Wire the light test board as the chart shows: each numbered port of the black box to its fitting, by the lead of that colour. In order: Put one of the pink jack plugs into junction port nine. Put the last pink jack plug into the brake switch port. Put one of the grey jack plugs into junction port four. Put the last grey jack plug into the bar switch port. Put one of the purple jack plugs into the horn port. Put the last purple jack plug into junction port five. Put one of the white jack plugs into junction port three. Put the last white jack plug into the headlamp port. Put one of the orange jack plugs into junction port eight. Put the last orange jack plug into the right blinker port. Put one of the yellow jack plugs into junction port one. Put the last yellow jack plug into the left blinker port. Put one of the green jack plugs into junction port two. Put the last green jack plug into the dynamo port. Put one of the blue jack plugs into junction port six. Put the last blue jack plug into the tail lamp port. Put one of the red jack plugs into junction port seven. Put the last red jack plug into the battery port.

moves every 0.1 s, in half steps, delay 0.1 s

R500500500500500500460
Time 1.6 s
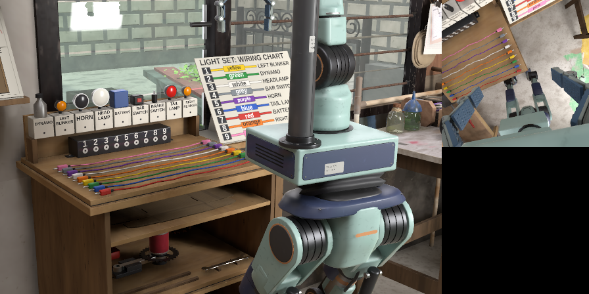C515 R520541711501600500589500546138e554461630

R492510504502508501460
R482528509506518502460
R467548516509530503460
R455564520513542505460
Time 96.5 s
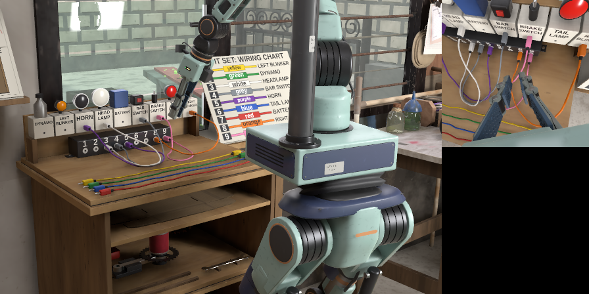C515 R469601713461590518540499592019e551476667

R436512386498452499500
R436512386498450499500
R436510386500450500500
R436510386499452502500
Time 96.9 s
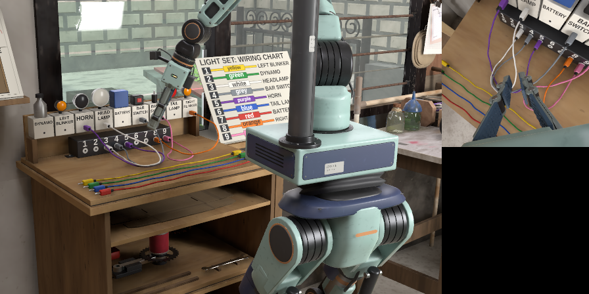C515 R454603685458591500499500600019e545480671

R436510386497452501500
R439510390498452499500
R438510387500450500500
R438516393500454500500
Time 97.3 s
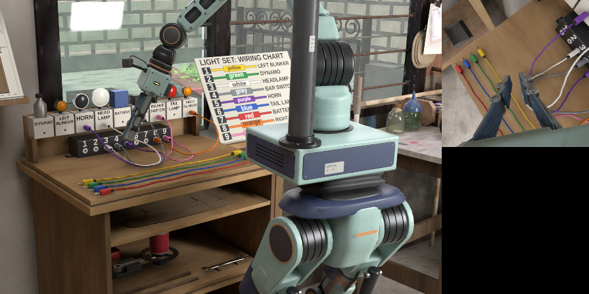C515 R442605663460591486468500595019e538485675

R440528400499460502500
R451536423499472502500
R466542452499484502500
R482532479499494502500
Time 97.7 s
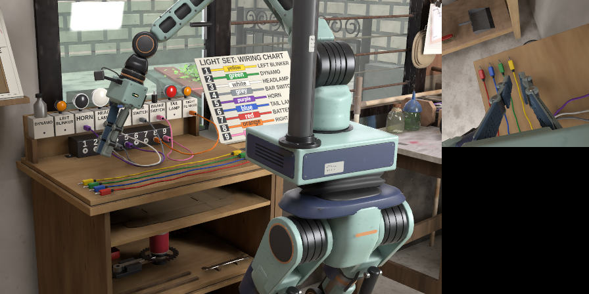C515 R428612641466591475440500580019e520497676

R494516494
hold
R499500502500500500500
hold
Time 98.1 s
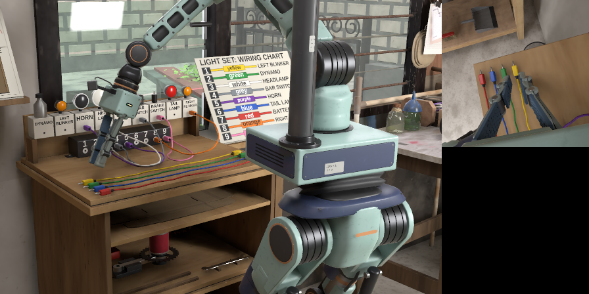C515 R427615639466591474439500579019e518498676

R500500500
R497506497
R489520494
R484532492
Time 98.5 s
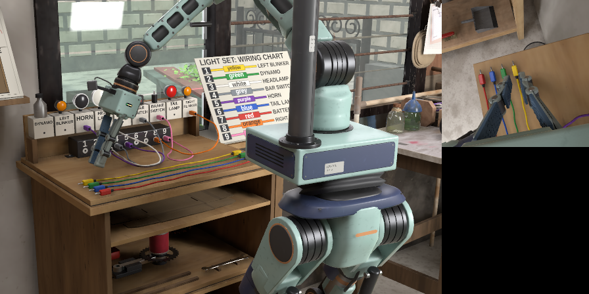C515 R427616639466591474439500579019e518498676

R484534490
R486532491
R488528492500500500500
R491522495500500500481
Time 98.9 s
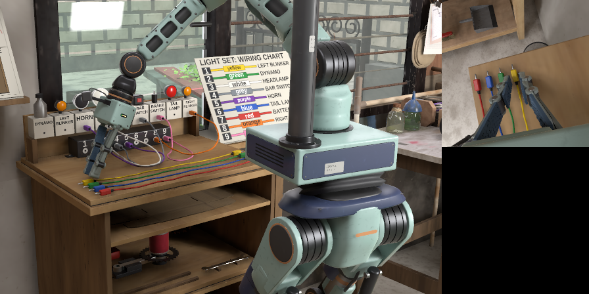C515 R423623637467591474439500579019e512503675

hold
hold
hold
hold
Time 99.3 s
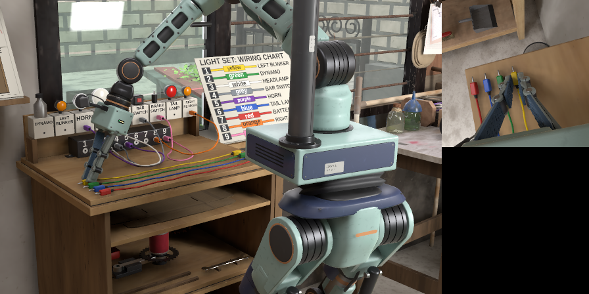C515 R422626636467591474439500579012e510505675

hold
R502486501
R504458501e521482505
R505430504
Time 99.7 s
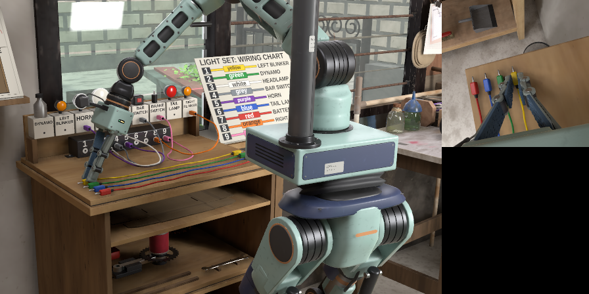C515 R422625637467591474439500579011e511504675

R506412506500502500500
R501410515500514500500
R495416532498530499500
R488432547498544499500
